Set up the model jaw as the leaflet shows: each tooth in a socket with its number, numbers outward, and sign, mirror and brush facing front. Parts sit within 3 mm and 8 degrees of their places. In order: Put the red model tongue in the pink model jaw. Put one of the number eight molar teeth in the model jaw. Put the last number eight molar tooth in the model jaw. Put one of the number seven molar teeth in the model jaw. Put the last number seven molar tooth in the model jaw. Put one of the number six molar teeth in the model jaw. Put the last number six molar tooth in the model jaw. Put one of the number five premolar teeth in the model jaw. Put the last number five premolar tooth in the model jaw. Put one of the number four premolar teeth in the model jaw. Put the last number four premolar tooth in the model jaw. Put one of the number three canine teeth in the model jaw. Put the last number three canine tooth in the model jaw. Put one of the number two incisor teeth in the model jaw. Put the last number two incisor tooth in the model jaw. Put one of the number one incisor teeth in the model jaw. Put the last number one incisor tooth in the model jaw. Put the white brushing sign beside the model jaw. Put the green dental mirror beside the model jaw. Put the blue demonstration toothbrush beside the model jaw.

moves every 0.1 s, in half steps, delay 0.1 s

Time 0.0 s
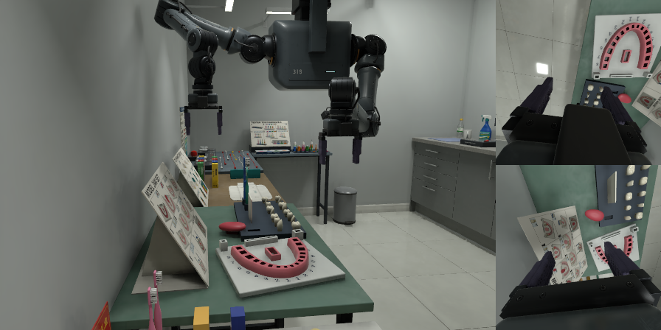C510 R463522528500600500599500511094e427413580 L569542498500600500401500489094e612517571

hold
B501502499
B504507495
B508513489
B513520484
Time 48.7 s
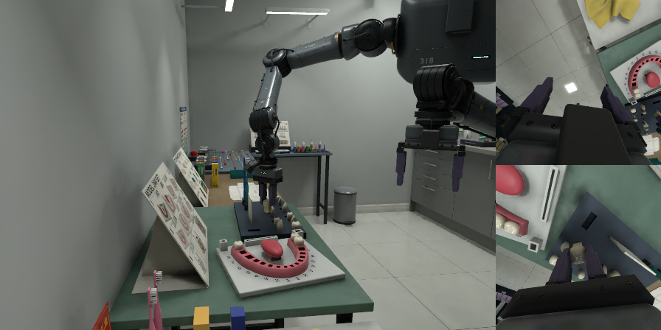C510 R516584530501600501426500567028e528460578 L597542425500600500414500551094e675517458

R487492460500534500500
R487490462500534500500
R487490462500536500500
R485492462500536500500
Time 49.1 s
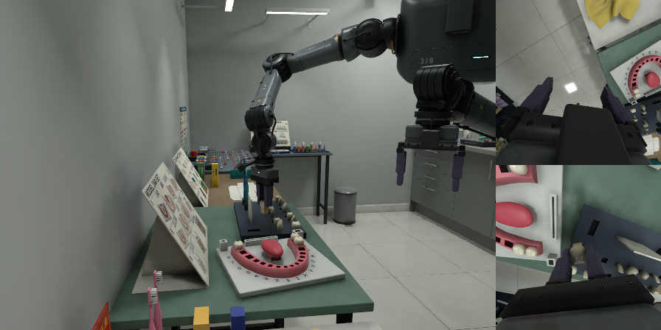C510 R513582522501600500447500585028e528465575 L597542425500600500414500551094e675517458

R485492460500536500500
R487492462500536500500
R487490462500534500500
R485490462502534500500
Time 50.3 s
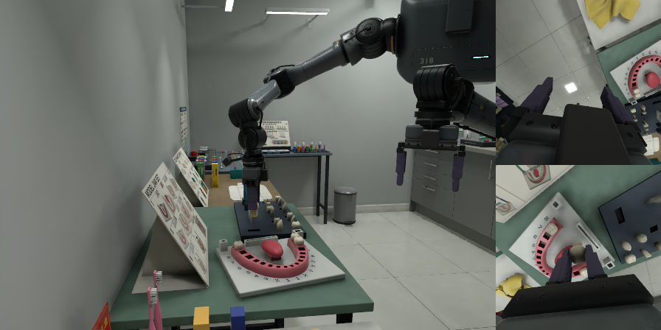C510 R503576496501600499528501596028e528480558 L597542425500600500414500551094e675517458

R487494460500536500500
R485498462500534500500
R485500462500534500500
R487502460500536500500
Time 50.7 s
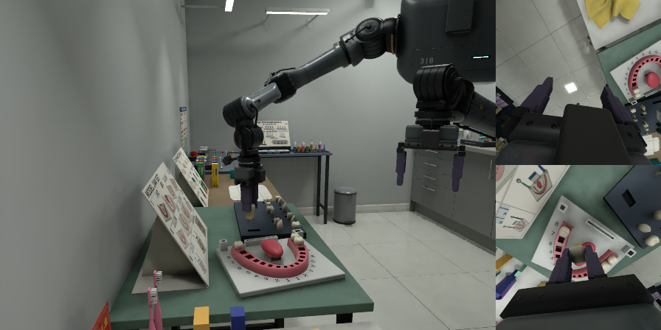C510 R500575487501600499553501585028e529483549 L597542425500600500414500551094e675517458

R487508462500536500500
R488516464500536500500
R489524470500536500500
R490530476500534502500
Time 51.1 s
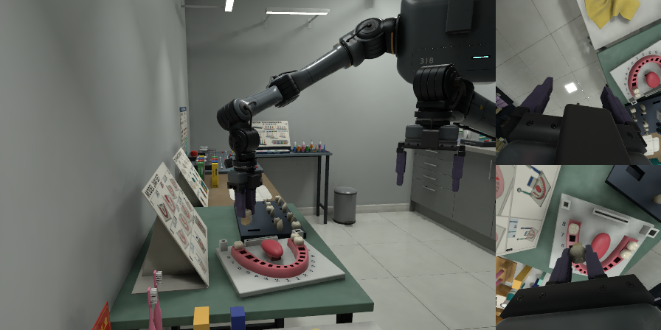C510 R497578479501600499575500566028e531487539 L597542425500600500414500551094e675517458

R494544483500532502500
R495556489500528500500
R499560496500516500500
R500556500
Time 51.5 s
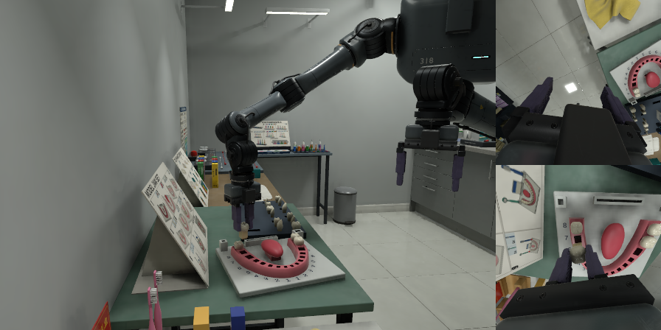C510 R496588475501600499588500547028e534491531 L597542425500600500414500551094e675517458

R500534500
R498510500
R498500500
hold
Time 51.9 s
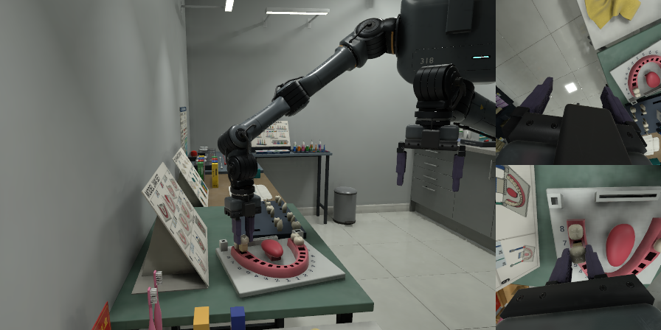C510 R496595476500600499588500547028e536492529 L597542425500600500414500551094e675517458

hold
R500504500
R498510500
R500518500
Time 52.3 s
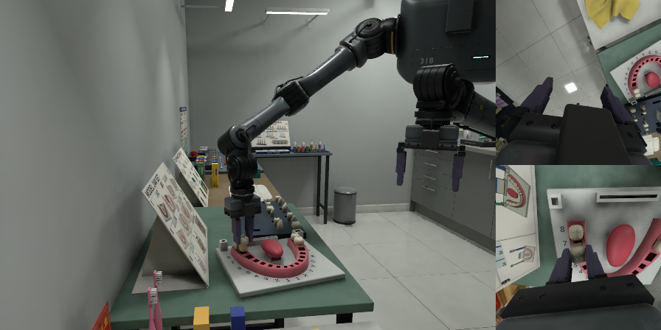C510 R496595476500600499588500547028e536493528 L597542425500600500414500551094e675517458

R500524500
R500528500
R500528500
R500516500
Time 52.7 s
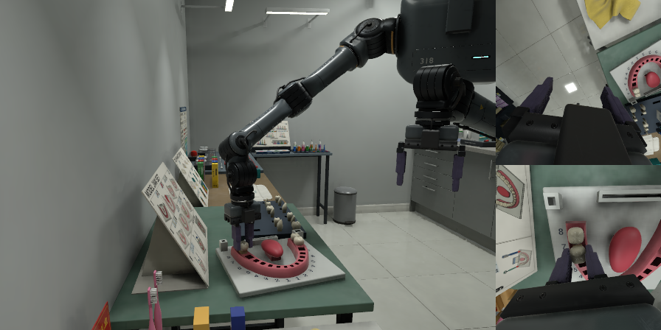C510 R496601476501600499588500547028e538494523 L597542425500600500414500551094e675517458

hold
hold
hold
hold
R500502500500502500515
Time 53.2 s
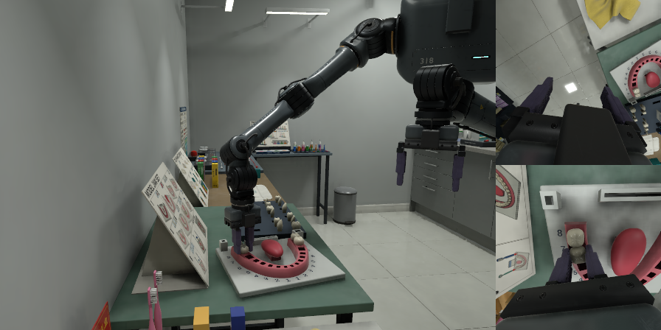C510 R496602476500600499588500547028e538494523 L597542425500600500414500550094e675517458

R500502500500502500513
R500502500500500500500
hold
hold
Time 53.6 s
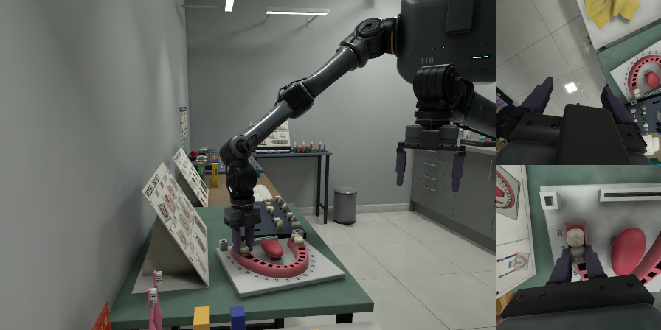C510 R496602476500600499589500547035e539494523 L597542425500600500414500551094e675517458

hold
hold
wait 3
R500472500500496500500
R500446502500490500500
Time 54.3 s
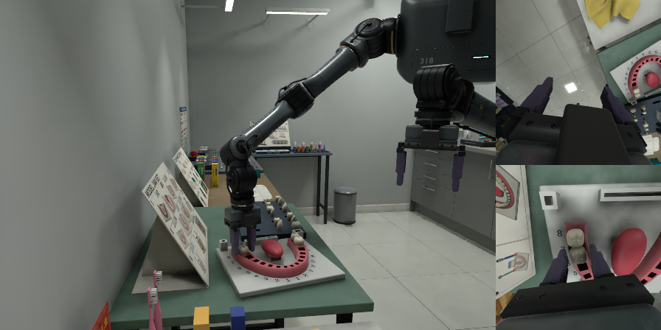C510 R496602475500600499588500547041e538494525 L597542425500600500414500551094e675517458

R499444506500480500500
R505454505500468500500
R510462508500462498500
R511464512500462498500
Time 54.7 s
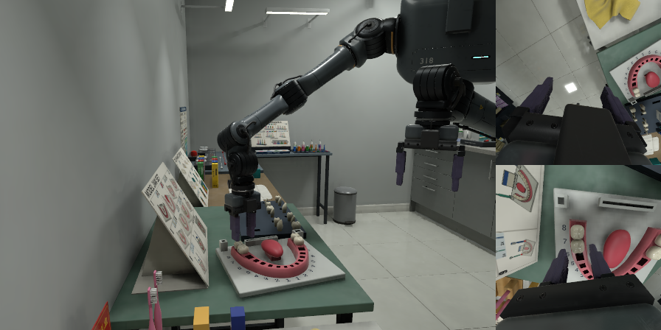C510 R497590476500600499578501563041e533490534 L597542425500600500414500551094e675517458

R512466516500464500500
R517472519500464500503
R519478522500462500500
R522482526500462500500
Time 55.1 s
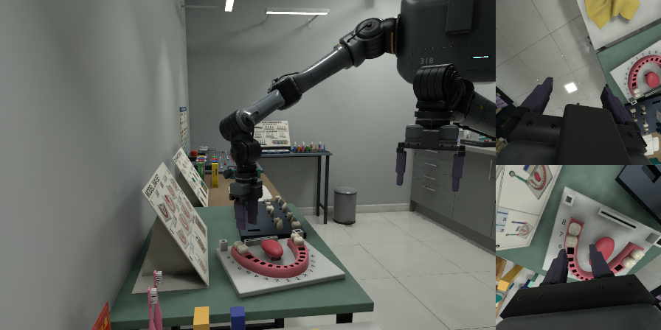C510 R500583480500600499557501582041e530487543 L597542425500600500414500551094e675517458

R523488528500464500500
R523494530500464500500
R523498530500464498500
R525502529502464498500
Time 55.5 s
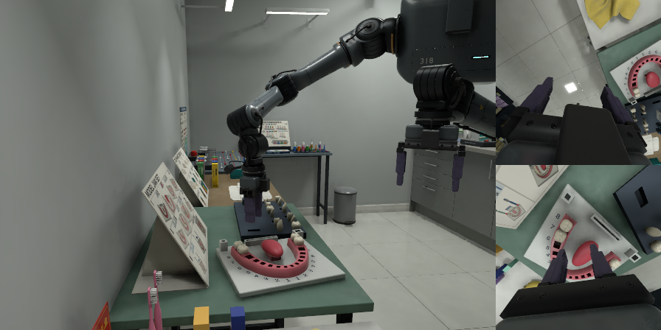C510 R505581487500600499531501595044e529483551 L597542425500600500414500551094e675517458

R525504529500462500500
R525506529500462500500
R523508530500464500500
R523508528500464500500
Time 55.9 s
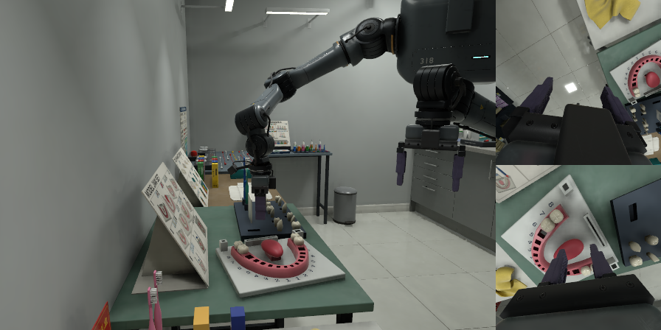C510 R511582493501600500502500600044e529481558 L597542425500600500414500551094e675517458

R523508530500462500500
R523508528500464500500
R523508530500464500500
R525508529500464500500
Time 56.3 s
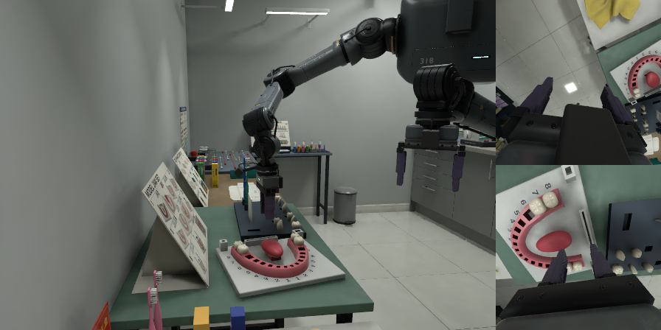C510 R516584500500600500473500596044e529478563 L597542425500600500414500551094e675517458

R525508529500462500500
R525508529500462500500
R523510530500464500500
R523508530500464500500
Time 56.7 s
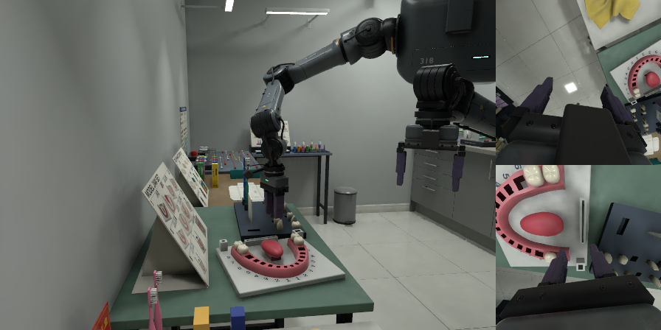C510 R521585506500600500447500585044e529474568 L597542425500600500414500551094e675517458

R523508530500464500500
R523508528500464500500
R525508529500462498500
R525508529500462498500
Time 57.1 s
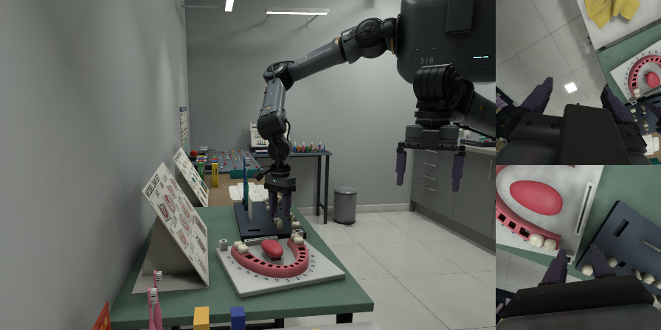C510 R527587513500600500425500566044e529471572 L597542425500600500414500551094e675517458

R523508530500464500500
R523510530500464500500
R523508528500464500500
R525508529500464500500
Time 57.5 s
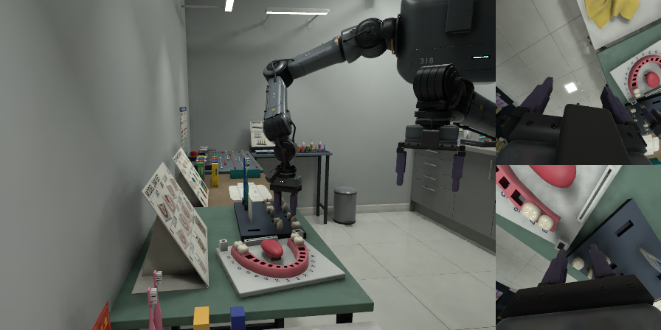C510 R532589519500600500409500541044e529469574 L597542425500600500414500551094e675517458

R525508529500462500500
R523510530500462500500
R523512528500464500500
R523514528500464500500
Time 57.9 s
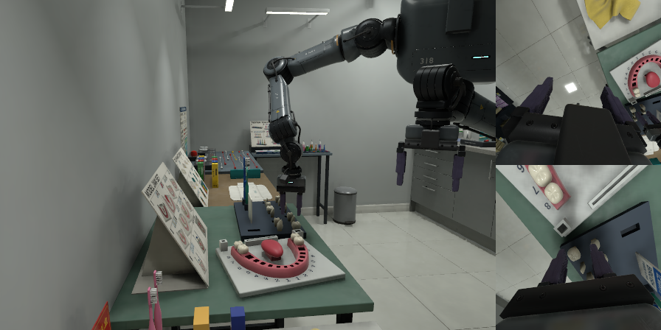C510 R538591526500600501401500513044e529467577 L597542425500600500414500551094e675517458

R522520526500466500500
R519526522500472500500
R511518512498484500500
hold
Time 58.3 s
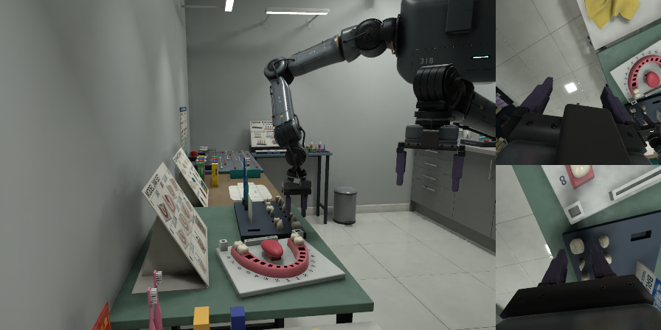C510 R542596531500600501401500490044e530468578 L597542425500600500414500551094e675517458

hold
hold
R500522500
R500540500
